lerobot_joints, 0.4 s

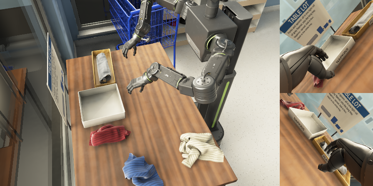R joints 105 60 -121 130 41 -53 75, 476 -179 960, 9 2 -100, 96 26 9, 44, tips 12 11 104, 18 68 105, 4 67 105, -10 68 102, -23 69 92. L joints 96 53 -111 123 38 -55 76, 515 140 961, 14 -4 -99, -96 25 -14, 44, tips 12 -11 104, 18 -67 105, 3 -68 105, -10 -68 102, -23 -69 92. Torso joints 732. Base. Camera 680 1012 1906, -14 -66 -74, -97 25 -3
{"right_j1.pos": 104.7, "right_j2.pos": 60.5, "right_j3.pos": -120.6, "right_j4.pos": 130.3, "right_j5.pos": 40.8, "right_j6.pos": -52.9, "right_j7.pos": 75.1, "right_grip.pos": 54, "right_thumb_x.pos": 12.4, "right_thumb_y.pos": 11.1, "right_thumb_z.pos": 104.4, "right_index_x.pos": 17.7, "right_index_y.pos": 67.6, "right_index_z.pos": 105.3, "right_middle_x.pos": 3.8, "right_middle_y.pos": 67.2, "right_middle_z.pos": 105.2, "right_ring_x.pos": -10.4, "right_ring_y.pos": 67.8, "right_ring_z.pos": 102.2, "right_little_x.pos": -22.9, "right_little_y.pos": 69.3, "right_little_z.pos": 91.5, "left_j1.pos": 95.8, "left_j2.pos": 53.0, "left_j3.pos": -110.6, "left_j4.pos": 123.0, "left_j5.pos": 38.5, "left_j6.pos": -54.7, "left_j7.pos": 76.0, "left_grip.pos": 54, "left_thumb_x.pos": 12.4, "left_thumb_y.pos": -11.2, "left_thumb_z.pos": 104.3, "left_index_x.pos": 17.8, "left_index_y.pos": -67.1, "left_index_z.pos": 104.8, "left_middle_x.pos": 3.5, "left_middle_y.pos": -67.6, "left_middle_z.pos": 104.9, "left_ring_x.pos": -10.3, "left_ring_y.pos": -67.8, "left_ring_z.pos": 102.5, "left_little_x.pos": -23.0, "left_little_y.pos": -69.3, "left_little_z.pos": 91.8, "t1.pos": 732.0, "forward.pos": 0.0, "left.pos": 0.0, "turn_left.pos": 0.0}

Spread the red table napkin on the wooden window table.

{"right_j1.pos": 104.8, "right_j2.pos": 60.6, "right_j3.pos": -120.7, "right_j4.pos": 130.3, "right_j5.pos": 40.7, "right_j6.pos": -52.7, "right_j7.pos": 74.9, "right_grip.pos": 54, "right_thumb_x.pos": 12.5, "right_thumb_y.pos": 11.0, "right_thumb_z.pos": 104.4, "right_index_x.pos": 17.7, "right_index_y.pos": 67.7, "right_index_z.pos": 105.3, "right_middle_x.pos": 3.8, "right_middle_y.pos": 67.2, "right_middle_z.pos": 105.1, "right_ring_x.pos": -10.4, "right_ring_y.pos": 68.0, "right_ring_z.pos": 102.2, "right_little_x.pos": -22.9, "right_little_y.pos": 69.4, "right_little_z.pos": 91.5, "left_j1.pos": 95.8, "left_j2.pos": 52.8, "left_j3.pos": -110.6, "left_j4.pos": 123.0, "left_j5.pos": 38.5, "left_j6.pos": -54.9, "left_j7.pos": 76.1, "left_grip.pos": 54, "left_thumb_x.pos": 12.5, "left_thumb_y.pos": -10.8, "left_thumb_z.pos": 104.3, "left_index_x.pos": 17.8, "left_index_y.pos": -67.2, "left_index_z.pos": 104.8, "left_middle_x.pos": 3.5, "left_middle_y.pos": -67.6, "left_middle_z.pos": 104.9, "left_ring_x.pos": -10.2, "left_ring_y.pos": -67.9, "left_ring_z.pos": 102.5, "left_little_x.pos": -22.9, "left_little_y.pos": -69.5, "left_little_z.pos": 91.7, "t1.pos": 732.0, "forward.pos": -0.1, "left.pos": 115.0, "turn_left.pos": 0.0}
